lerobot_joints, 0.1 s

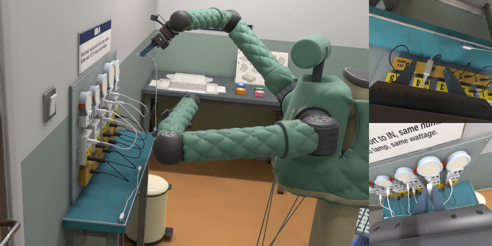R joints 135 41 -108 112 83 -73 -108, 778 -129 1241, 71 0 -71, 0 -100 -1, 12. L joints 84 17 -88 117 40 -101 96, 704 -130 888, 71 3 -71, -4 100 1, 65. Torso joints 523. Base. Camera 524 1734 1591, 3 -94 -33, -100 -6 8
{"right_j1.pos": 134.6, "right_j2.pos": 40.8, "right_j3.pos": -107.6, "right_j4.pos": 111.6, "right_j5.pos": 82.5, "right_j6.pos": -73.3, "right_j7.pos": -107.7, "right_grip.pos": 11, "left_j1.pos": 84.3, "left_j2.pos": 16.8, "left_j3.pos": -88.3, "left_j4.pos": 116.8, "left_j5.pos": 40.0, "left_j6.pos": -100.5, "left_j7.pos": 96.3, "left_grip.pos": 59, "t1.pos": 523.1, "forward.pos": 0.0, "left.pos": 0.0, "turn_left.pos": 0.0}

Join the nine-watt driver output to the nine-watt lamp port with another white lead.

{"right_j1.pos": 134.8, "right_j2.pos": 40.8, "right_j3.pos": -107.5, "right_j4.pos": 111.4, "right_j5.pos": 82.8, "right_j6.pos": -73.5, "right_j7.pos": -107.9, "right_grip.pos": 0, "left_j1.pos": 85.2, "left_j2.pos": 16.8, "left_j3.pos": -88.8, "left_j4.pos": 116.3, "left_j5.pos": 40.6, "left_j6.pos": -99.6, "left_j7.pos": 96.3, "left_grip.pos": 59, "t1.pos": 519.7, "forward.pos": 0.0, "left.pos": 0.0, "turn_left.pos": 0.0}
